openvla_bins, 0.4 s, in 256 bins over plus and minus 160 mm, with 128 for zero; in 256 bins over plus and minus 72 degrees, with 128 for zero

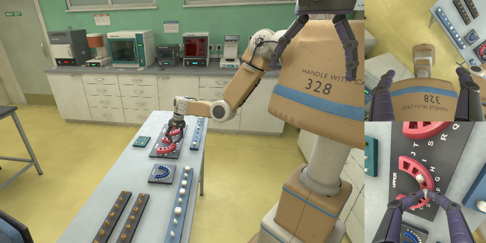R -50 111 1155, -19 87 45, 98 14 13, 3, tips 0 -9 145, 0 10 145. L 257 -112 420, 3 88 46, -65 -34 68, 126, tips 0 75 146, 0 -74 147. Base. Camera 679, -3 -89 -46

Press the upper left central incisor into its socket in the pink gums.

126 118 125 128 128 128 0 128 128 128 128 128 128 126 127 130 128 128 128 255 128 128 128 128 128 128 128 128 128
